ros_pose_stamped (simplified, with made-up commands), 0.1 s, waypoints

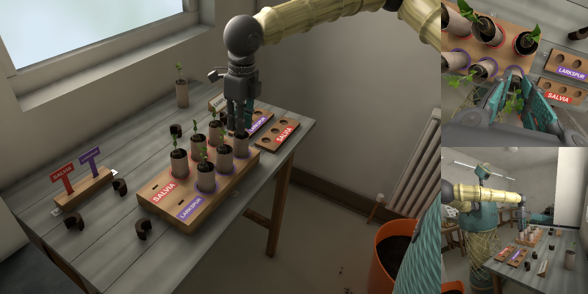R 643 -125 991, 0 0 -100, 5 -100 0, 21. Camera 258 434 1451, 49 -61 -62, -78 -62 0
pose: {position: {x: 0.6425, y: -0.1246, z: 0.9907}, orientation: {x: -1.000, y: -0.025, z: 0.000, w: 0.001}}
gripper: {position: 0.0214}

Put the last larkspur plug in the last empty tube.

pose: {position: {x: 0.6428, y: -0.1251, z: 0.9794}, orientation: {x: -1.000, y: -0.024, z: -0.004, w: 0.001}}
gripper: {position: 0.0196}
